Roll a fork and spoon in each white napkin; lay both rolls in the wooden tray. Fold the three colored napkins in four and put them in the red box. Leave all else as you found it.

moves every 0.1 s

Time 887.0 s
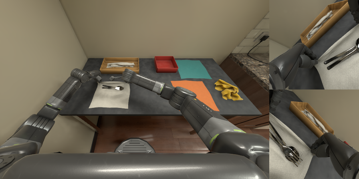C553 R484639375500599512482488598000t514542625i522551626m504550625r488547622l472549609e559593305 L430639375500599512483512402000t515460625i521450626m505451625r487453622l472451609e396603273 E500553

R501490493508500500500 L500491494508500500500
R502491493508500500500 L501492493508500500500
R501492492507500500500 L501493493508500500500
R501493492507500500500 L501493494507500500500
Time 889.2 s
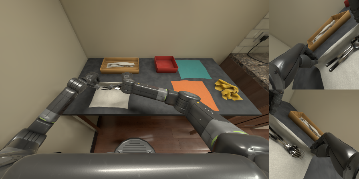C553 R484632368500593537482464591000t514543625i522552626m504550625r488547622l472549609e565598303 L430634369500593537483536408000t515460625i521450626m505451625r487453622l472451609e391607259 E500553

R501499490505500500500 L501499490505500500500
R501499490505500501500 L500499490506500500500
R500500489505500500500 L501500489506500500500
R500500489506500500500 L501500489505500500500
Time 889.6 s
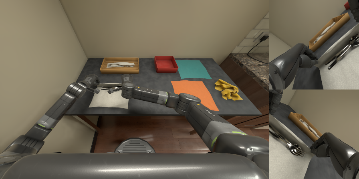C553 R484632364500590543482458589000t514543625i522552626m504550625r488547622l472549609e566600301 L430634366500590544483543411000t515460625i521450626m505451625r487453622l472451609e391609253 E500553

R501502489505500500500 L501502489505500500500
R502504489505500500500 L501503489505500500500
R501505489505500500500 L501505489505500500500
R501505489505500500500 L501506490504500500500
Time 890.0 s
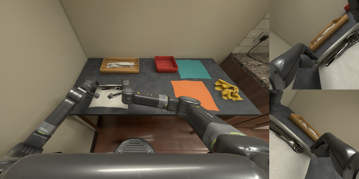C553 R484634361500587549482451586000t514543625i522551626m504550625r488547622l472549609e567603299 L430635362500587549483549414000t515460625i521450626m505451625r487453622l472451609e392611247 E500553

R501506490504500500500 L501506490504500501500
R501506491e501503497 L501505491
R501506492e500501498 L501505492
R501505494 L501505494
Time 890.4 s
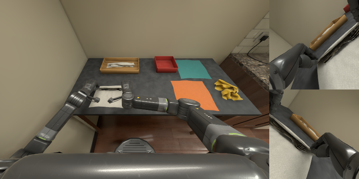C553 R484636358500585552482448584000t514543625i522551626m504550625r488547622l472549609e568605297 L430637359499585552483552416000t515460625i521450626m505451625r487453622l472451609e394613242 E500553

R501506494499500500500 L501505494499500500500
R501506495 L501505495
R501505495499500500500 L501504495498500500500
R501505496499500500500 L502504496
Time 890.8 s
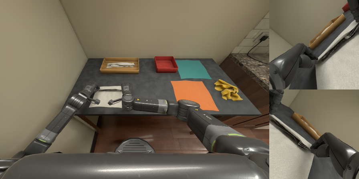C553 R484639355500586551482449584000t514543625i522551626m504550625r488547622l472549609e568606296 L430640357499586551483550415000t515460625i521450626m505451625r487453622l472451609e394614240 E500553

R501505497 L501504496
R501504497499500500500 L501504497499500500500
R501502498 L501502498
hold
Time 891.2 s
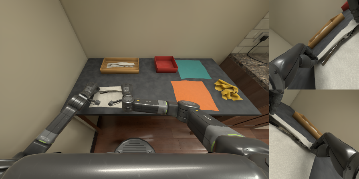C553 R484641354500586550482450585000t514543625i522551626m504550625r488547622l472549609e568607295 L430642356500587550483549415000t515460625i521450626m505451625r487453622l472451609e394614240 E500553

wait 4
R502500500
hold
hold
R501499499
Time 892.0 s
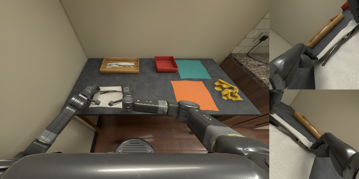C553 R484641354500586550482450585000t514543625i522551626m504550625r488547622l472549609e568607295 L430642356500587550483549415000t515460625i521450626m505451625r487453622l472451609e394614239 E500553

hold
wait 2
R501499498 L501498497
R501499497 L501498495
R501498496 L501498493
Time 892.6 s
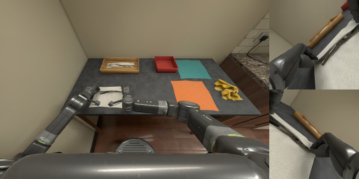C553 R485641354500586550482450585000t514543625i522551626m504550625r488547622l472549609e568607295 L430642355500587550483549415000t515460625i521450626m505451625r487453622l472451609e394614239 E500553

R501498496 L501498492
R501499495499500500500 L501498491
R501500495 L501499491499500500500
R500500496498500500500 L501499491498500500500
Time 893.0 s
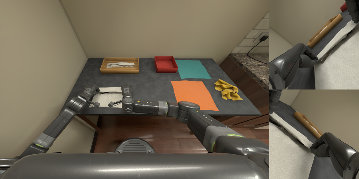C553 R485641352500587549482451586000t514543624i522551626m504550625r488547622l472549609e568607295 L430642351500587549483548414000t515460625i521450626m505451625r487453622l472451609e393614236 E500553

R500500497497500500500 L501500491497500500500e493494498
R500501498496500500500 L501501492497500500500
R501502498 L501502493497500500500
R501503499498500500500 L502502494497500500500
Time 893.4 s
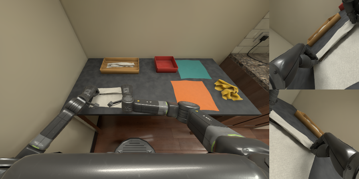C553 R484642351500589546482455587000t514543624i522551626m504550625r488547622l472549609e568607295 L430642348500589546483545412000t515460625i521450626m505451625r487453622l472451609e391612235 E500553

R502503499498500501500 L502501494497500500500
R501502499498500501500
R501500499499500500500
hold
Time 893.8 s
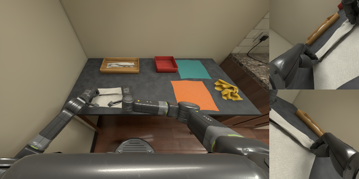C553 R484643351500590544482457588000t514543624i522551626m504550625r488547622l472549609e568608294 L430643347500590544483543411000t515460625i521450626m505451625r487453622l472451609e390611235 E500553

hold
hold
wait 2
R501499500499500500500t505535482i497478490 L501499500499500500500t505462480i497522489
R501499500498500500500t504524488i498486494m501496497r499505501l499505501 L500499499498500500500t503473487i498513494m499504497r500495500l499495500
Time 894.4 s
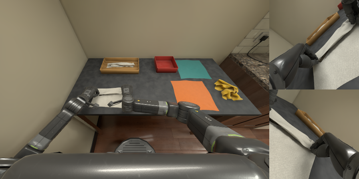C553 R484643351500590543482457589000t514543625i522551626m504550625r488547622l472549609e568608295 L430643347500590543483542411000t515460625i521450626m505451625r487453622l472451609e390611235 E500553

R501499500497500500500t502501497i499505500m500508499r499514501l499511501 L500499499497500500500t501495496i499496499m499491499r500490500l499488501
R501499499497500500500t501486500i500514500m500515500r500517500l499516500 L501499499497500500500t501511499i500485500m499485500r499482500l500482500
R501498499497500500500t502483500i500517500m500514500r501512499l501517500 L501498499497500500500t501515500i501486500m500485501r501487500l501487500
R501499499497500501500t501484501i500514499m500511501r501509499l501510499e500496504 L501498499497500500500t501516501i501486500m500489501r501490500
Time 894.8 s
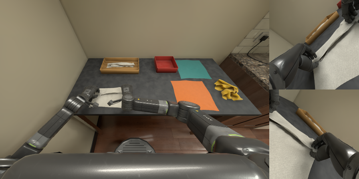C553 R484643350500592540482461590021t515529624i521565626m504565625r488564622l472568610e568607295 L430643346500592539483539409020t515471624i521436626m504435625r487436622l472433610e389610236 E500553

R501499500497500501500t500493500i500505499m500504500e500496504 L501498499497500500500t500507500i500495500m500495500l501496499
R501499500497500500500t500499500 L501499499497500500500t500501500m500499500r500497500
R501498500497500500500i500499500 L502499499497500500500l500498500
R501499499497500500500 L501499499497500500500
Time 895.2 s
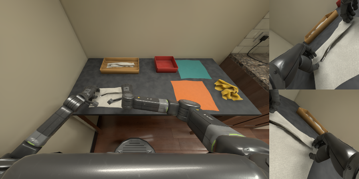C553 R484642350500593536482465592027t515526624i521568625m504567625r488568621l472569609e568606296 L430643346500594535483535408027t515474624i521432625m504433625r488432622l472430609e388608238 E500553

R501499499498500500500
hold
hold
hold
R501494500498500500500t500495500i500504500m500505500r500504500l500505500 L501494500498500501500t500505500i500496500m500495500r500495500l500495500
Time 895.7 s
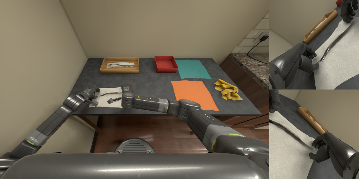C553 R485642350500594535482466592026t515526624i521567625m504567625r488568621l472569609e568606296 L430643346500594534483534407026t515474624i521433625m504433625r488432622l472430609e387608239 E500553

R501490500496500500500 L501489499496500501500
R501486499494500500500 L501485498494500500500
R501487497493500500500 L501486496493500500500t500501500r500499500
R501487495492500500500i500501500 L501486495492500500500i500499500
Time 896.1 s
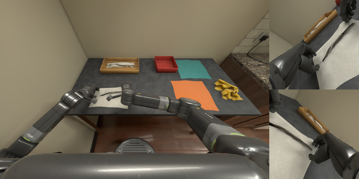C553 R485638350500596528482473595035t515522624i521571625m504572625r488572621l472574609e568604298 L430638345500596528483527405035t515478624i521429626m504428625r488427622l472425609e385605242 E500553

R501489494492500500500 L500488494492500500500
R500492491492500500500 L500491493493500500500
R500495488493500500500 L500494491493500500500
R500496484494500500500 L500496489494500500500
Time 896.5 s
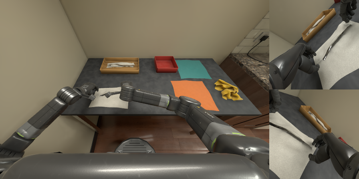C553 R484636347500598518482482597036t515521624i521572625m504572625r488572621l472574609e567603299 L430636342500598519483519403036t515478624i521428626m504428625r488427622l472425609e382601245 E500553

R500497482495500500500 L500496489494500500500
R499498481495500500500e498500500 L500497490495500500500
R499498482495500500500 L500498490495500500500
R500498483496500500500 L500498490496500500500
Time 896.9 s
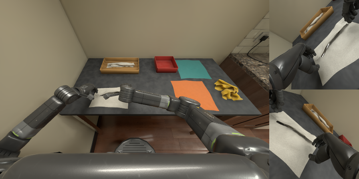C553 R484635339500599511482490598036t515521624i521572625m504572625r488572621l472574609e566603299 L430635338500599510483510402036t515478624i521428626m504428625r488427622l472425609e380599245 E500553

R499499484496500500500 L499498491496500500500
R498499489 L498499494
R498499495
hold
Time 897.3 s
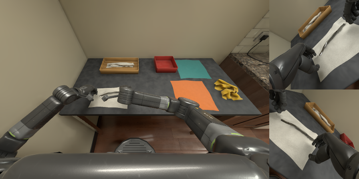C553 R483635334500600507482493598036t515521624i521572625m504572625r488572621l472574609e564604298 L429635335500600507483507402036t515478624i521428626m504428625r488427622l472425609e378598244 E500553

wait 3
R498499499
R496499498
hold
R496499498
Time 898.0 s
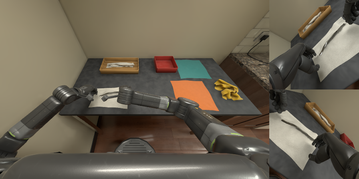C553 R482635334500600507482493598036t515521624i521572625m504572625r488572621l472574609e564604298 L429635335500600507483507402036t515478624i521428626m504428625r488427622l472425609e378598244 E500553

hold
hold
hold
Le503504499
Le512517496
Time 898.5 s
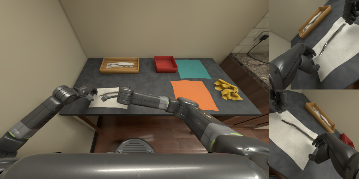C553 R482635334500600507482493598036t515521624i521572625m504572625r488572621l472574609e564604297 L429635335500600507483507402036t515478624i521428626m504428625r488427622l472425609e378598244 E500553

Le522530493
Le528535493
L503498500e532534494
Le535533496
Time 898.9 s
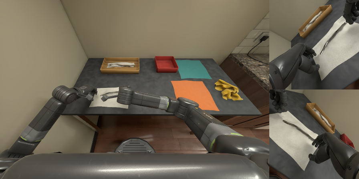C553 R483635334500600507482493598036t515521624i521572625m504572625r488572621l472574609e565604298 L430635335501600507483507402036t515478624i521428626m504428625r488427622l472425609e390610242 E500553

L502499500500500501500e537531497
Le538529499
Le540526501
Le533519501
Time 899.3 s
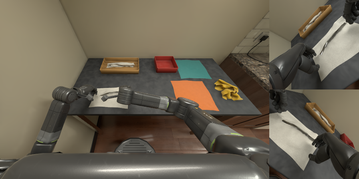C553 R483635334500600507482493598036t515521624i521572625m504572625r488572621l472574609e565604298 L429635335500600507483507402036t515478624i521428626m504428625r488427622l472425609e405622241 E500553

hold
hold
hold
hold
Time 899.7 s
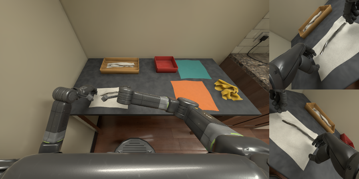C553 R483635334500600507482493598036t515521624i521572625m504572625r488572621l472574609e565604298 L429635335500600507483507402036t515478624i521428626m504428625r488427622l472425609e409624242 E500553

R500499500 L499498500 B500499500
R497499501 L497498500 B499497500
R494499502 L494499501 B498494500
R492499502 L492499502 B498491500
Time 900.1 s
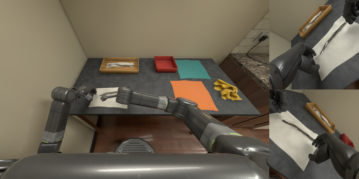C553 R481635335500600507482493598036t515521624i521572625m504572625r488572621l472574609e564604298 L428635336500600507483507402036t515478624i521428626m504428625r488427622l472425609e408624242 E500553

R490498502 L489499502 B497488500
R488499503 L487498503 B497487500
R486499503 L486499503 B496486500
R485499503 L485499503 B496486500
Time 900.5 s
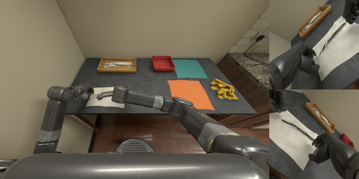C553 R476635336500600507482493598036t515521624i521572625m504572625r488572621l472574609e558604299 L422635337500600507483507402036t515478624i521428626m504428625r488427622l472425609e405622242 E500553

R486499503 L486499503 B497487500
R488498502 L488498502 B498489500
R489499502 L490499503 B498490500
R492499502 L493499502 B498493500
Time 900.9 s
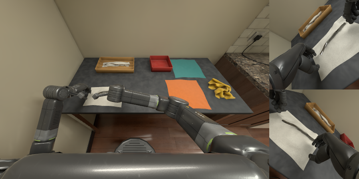C553 R471635337500600507482493598036t515521624i521572625m504572625r488572621l472574609e553603299 L417635338500600507483507402036t515478624i521428626m504428625r488427622l472425609e403621242 E500553

R496499501 L497499501 B499496499
hold
hold
hold
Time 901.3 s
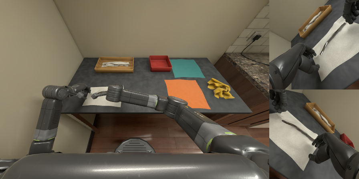C553 R470635338500600507482493598036t515521624i521572625m504572625r488572621l472574609e552603299 L417635339500600507483507402036t515478624i521428626m504428625r488427622l472425609e403621242 E500553

hold
hold
R501501497499500500500 L501501498499500500500
R499504495 L499504496
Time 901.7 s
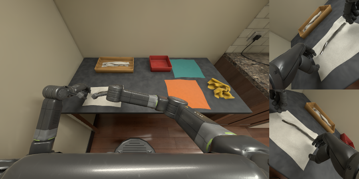C553 R470635337500600506482494598036t515521624i521572625m504572625r488572621l472574609e552603299 L417635338500600506483506402036t515478624i521428626m504428625r488427622l472425609e403621242 E500553

R498507492498500500500 L498507494498500500500
R498509491497500500500 L498508493497500500500
R498509490497500500500 L498509493497500500500
R498509491497500501500 L499509493497500500500
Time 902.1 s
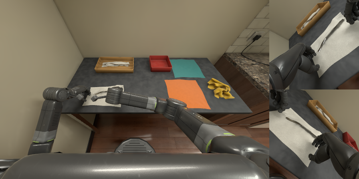C553 R469639334500600503482497598036t515521624i521572625m504572625r488572621l472574609e551605297 L416639336500600503483503401036t515478624i521428626m504428625r488427622l472425609e403621240 E500553

R498508491497500501500e499501499 L499508494497500500500
R499506493e499498502 L499506495
R500503496499500500500e499497503
hold
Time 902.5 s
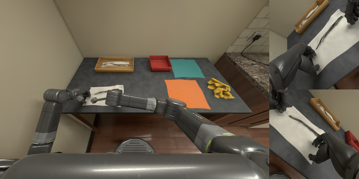C553 R468641331500600500482500598036t515521624i521572625m504572625r488572621l472574609e551605297 L415641334500600500483500401036t515478624i521428626m504428625r488427622l472425609e403621238 E500553

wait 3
R502499500
R504499501
hold
hold
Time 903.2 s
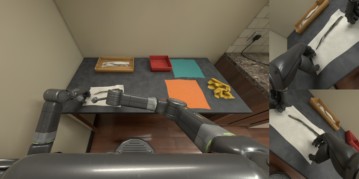C553 R469641332500600500482500598036t515521624i521572625m504572625r488572621l472574609e552605298 L415641334500600500483501401036t515478624i521428626m504428625r488427622l472425609e403621238 E500553

hold
R501503499 L501502499
R501506499 L501506499
R501508499 L501508500
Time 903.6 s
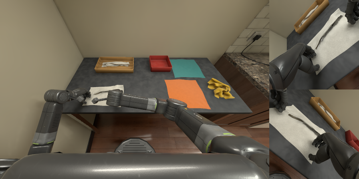C553 R469643331500600500482500598036t515521624i521572625m504572625r488572621l472574609e552605297 L415643334500600501483501401036t515478624i521428626m504428625r488427622l472425609e403621238 E500553

R501507500 L501507500
L501504500
R502501500
hold
hold
